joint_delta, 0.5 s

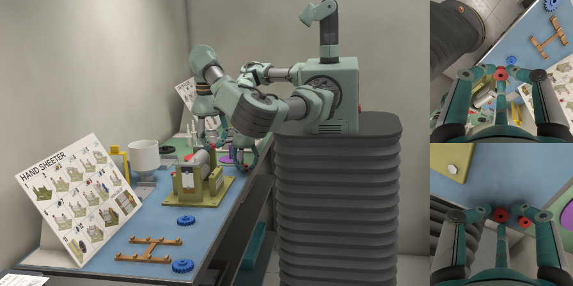R joints 90 35 -113 129 -131 86 -18, 361 -139 20, 1 0 -100, -1 -100 0, 42, tips 0 -29 147, 25 14 147, -25 14 146. L joints 104 73 -76 124 -125 141 76, 345 360 269, 0 0 -100, 25 97 0, 21, tips 0 17 146, 16 -10 146, -18 -10 146. Torso joints 388. Base. Camera -42 1666 669, 26 -92 -28, -96 -26 -7

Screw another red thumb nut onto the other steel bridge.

R495499498498494498502499i500500500m500500500 L500500500500500500500485t500488494i485509491m517509491 B500500500
